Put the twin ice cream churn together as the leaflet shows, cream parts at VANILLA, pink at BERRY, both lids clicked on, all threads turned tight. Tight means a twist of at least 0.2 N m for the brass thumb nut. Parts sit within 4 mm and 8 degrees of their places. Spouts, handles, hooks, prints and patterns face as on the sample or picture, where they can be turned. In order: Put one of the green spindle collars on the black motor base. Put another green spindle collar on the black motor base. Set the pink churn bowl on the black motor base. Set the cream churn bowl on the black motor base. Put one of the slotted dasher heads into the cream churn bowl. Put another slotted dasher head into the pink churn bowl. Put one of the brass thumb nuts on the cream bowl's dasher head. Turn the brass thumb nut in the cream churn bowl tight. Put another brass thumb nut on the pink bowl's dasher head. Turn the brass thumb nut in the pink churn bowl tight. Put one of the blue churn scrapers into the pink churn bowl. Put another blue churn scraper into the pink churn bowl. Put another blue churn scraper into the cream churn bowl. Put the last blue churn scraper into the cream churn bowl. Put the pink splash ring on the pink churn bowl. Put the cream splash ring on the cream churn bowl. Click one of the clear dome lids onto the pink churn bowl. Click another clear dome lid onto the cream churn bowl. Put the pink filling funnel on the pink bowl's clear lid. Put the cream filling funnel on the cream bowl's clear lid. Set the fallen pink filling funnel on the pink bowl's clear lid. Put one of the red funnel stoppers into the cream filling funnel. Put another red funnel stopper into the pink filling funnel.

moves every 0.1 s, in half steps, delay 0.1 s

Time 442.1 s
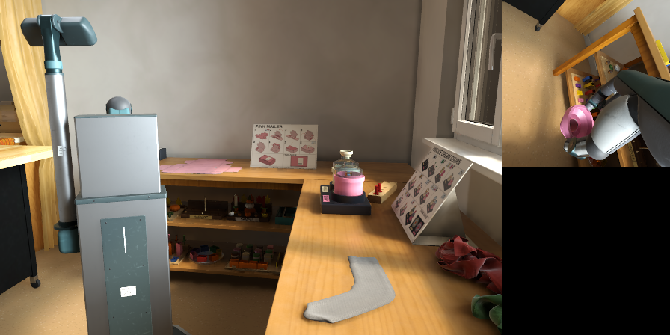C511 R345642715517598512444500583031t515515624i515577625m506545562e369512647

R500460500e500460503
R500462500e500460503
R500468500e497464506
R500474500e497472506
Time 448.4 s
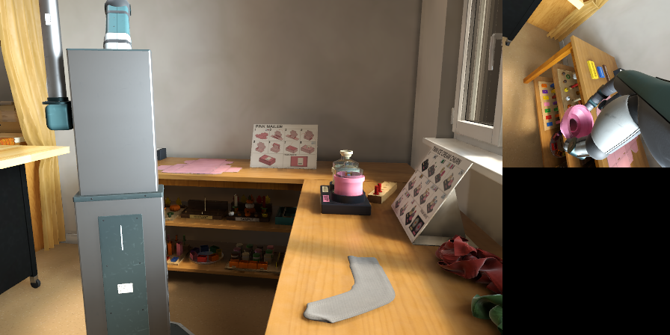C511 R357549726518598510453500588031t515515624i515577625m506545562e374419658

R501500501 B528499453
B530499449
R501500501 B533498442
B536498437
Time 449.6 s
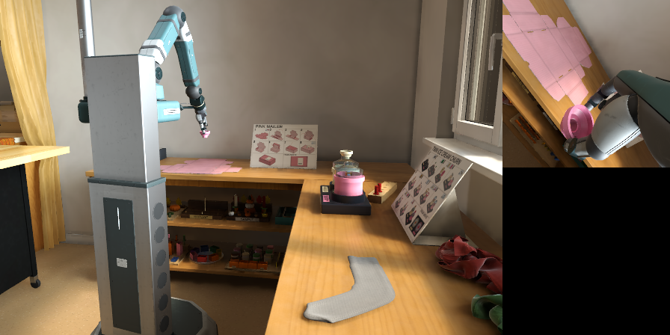C511 R451549769521598498512500599030t515515624i515577625m506545562e425419703

R501500499 B549496415
B550496415
B550496415
B549496416
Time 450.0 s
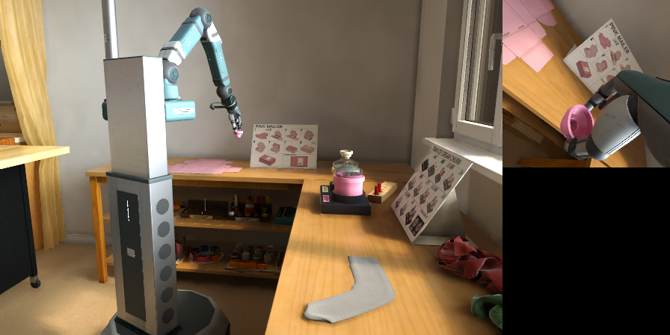C511 R495549769519598492537500593030t515515624i515577625m506545562e453419712

B549496416
B548496418
B546496420
B545496423
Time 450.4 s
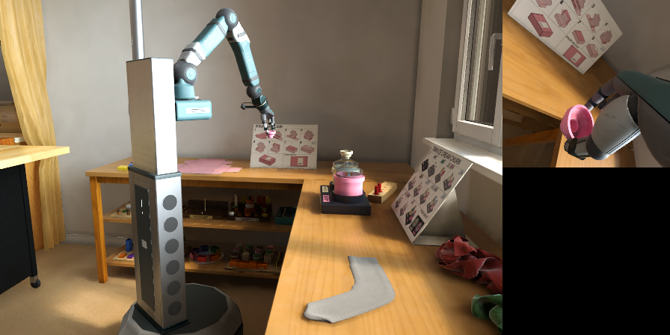C511 R536549758517598488559500581030t515515624i515577625m506545562e481419712

B544496427
B541496431
B539497435
B536497439
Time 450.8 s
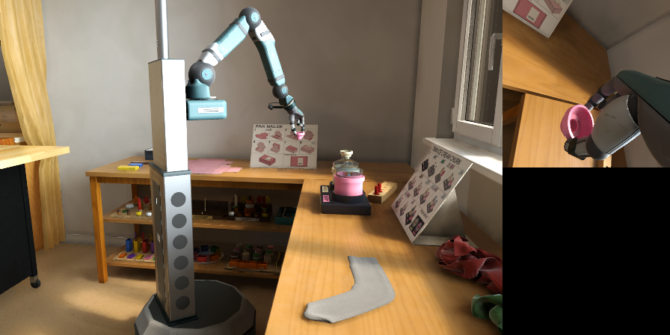C511 R569549740514598485575500566030t515515624i515577625m506545562e506419708

B534497443
B531497447
B528498454
B524498461
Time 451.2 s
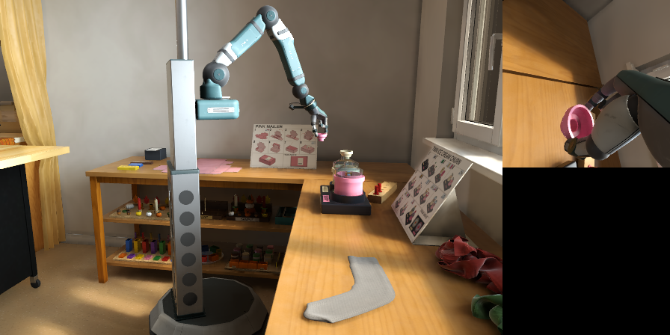C511 R591549721511598482585500553030t515515624i515577625m506545562e523419700

R497498500 B521498467
B518498472
R500500500 B514498478
R499500501 B511499484
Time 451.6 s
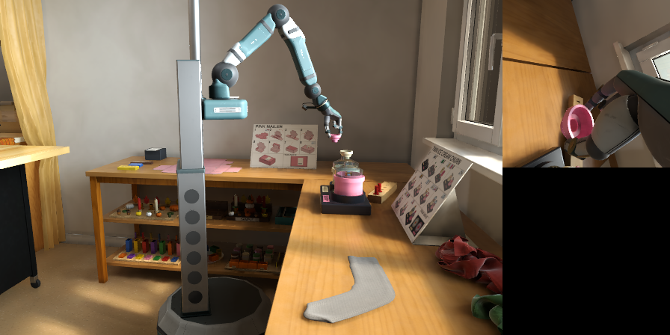C511 R602549710509598482589500545030t515515624i515577625m506545562e533419695

R497498503 B507499489
B503499494
hold
hold
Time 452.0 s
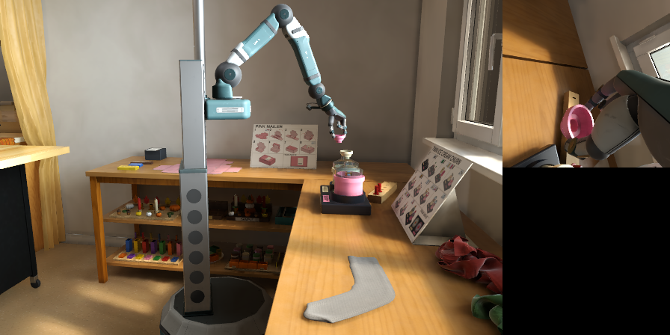C511 R605549708509598482590500543030t515515624i515577625m506545562e535419694

hold
hold
Rt502516498
hold
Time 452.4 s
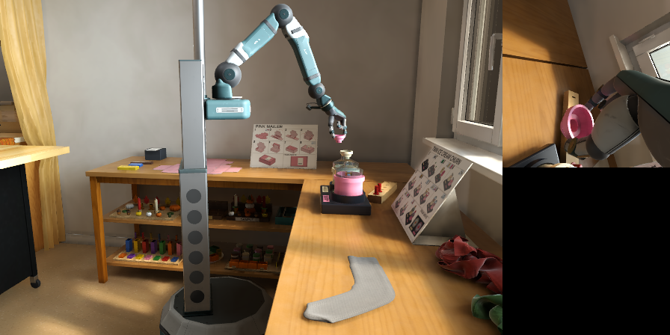C511 R605549708509598482590500543030t515515624i515577625m506545562e535419694

hold
hold
R499498477500504500500 B500500500
R496498451500510500500
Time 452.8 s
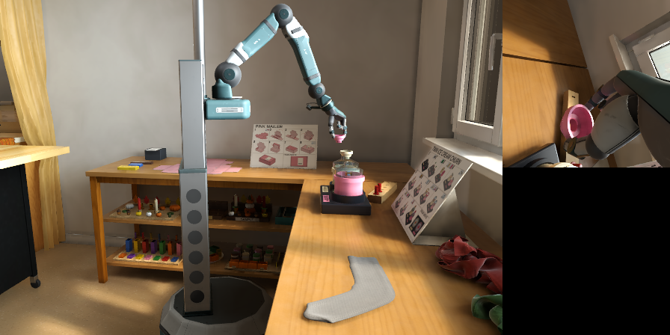C511 R604549706509598481591500542031t515515624i515577625m506545562e535418693

R495498425500516500500
R494498408499518501500
R493498400499520501500
R492498396497522500500
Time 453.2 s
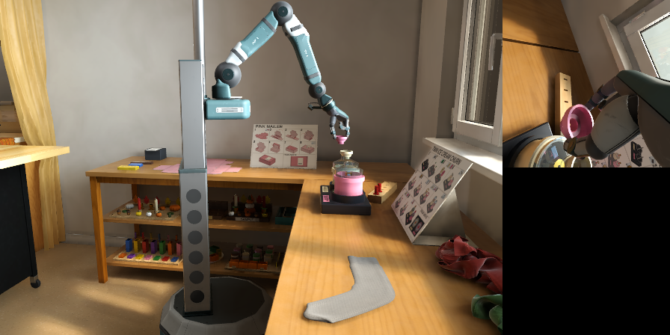C511 R603548688506598480595501530031t515515624i515577625m506545562e534417685

R492498396497522500500
R493500394497522500500
R493502394497522500500
R492506396497522500500
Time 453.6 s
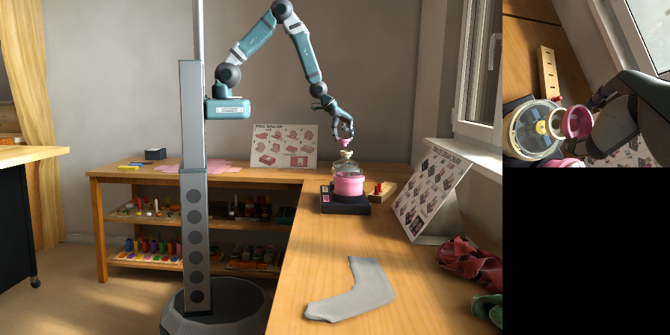C511 R602548667502598479599501514031t515515624i515577625m506545562e533417676

R492508396499520501500
R492510396499520501500
R492516398499520501500
R492522404497518500500
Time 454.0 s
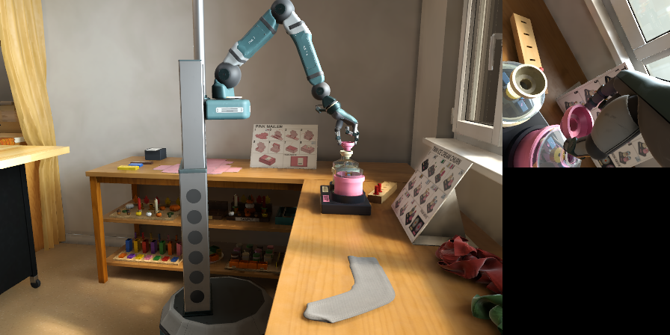C511 R600551646498598478600502499031t515515624i515577625m506545562e534420666

R493524424497514500500
R494520446499510499500
R496512472
hold
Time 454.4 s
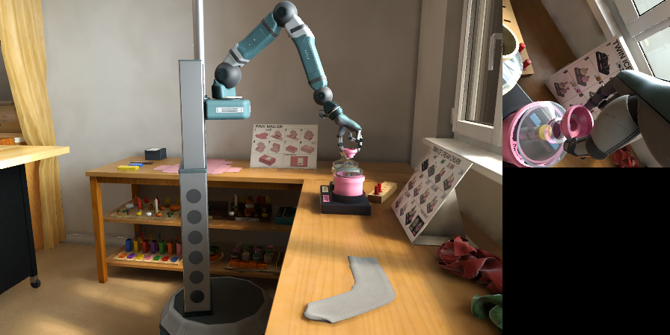C511 R599555634497597477600501491031t515515624i515577625m506545562e536424659

R500500497499500501500
hold
hold
R497512500501502499500
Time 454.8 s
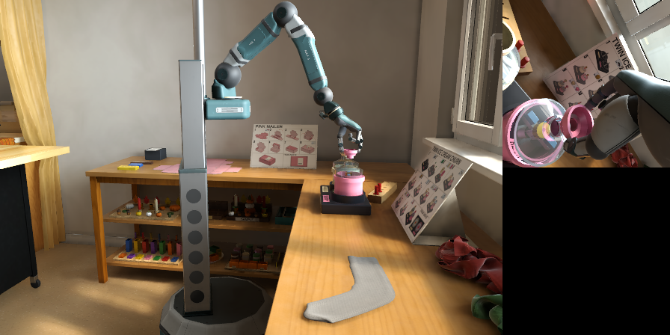C511 R600555633496597477600502491031t515515624i515577625m506545562e536424659

R496524502
R497528503
R501522501
R500520500
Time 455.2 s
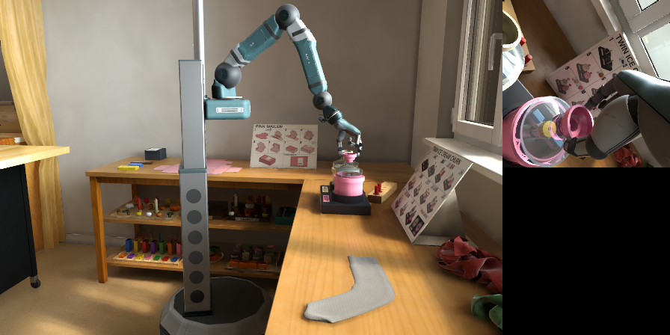C511 R599560634497597478600501490031t515515624i515577625m506545562e539427658

R500516500t500516497
R500510500
R500504500
hold
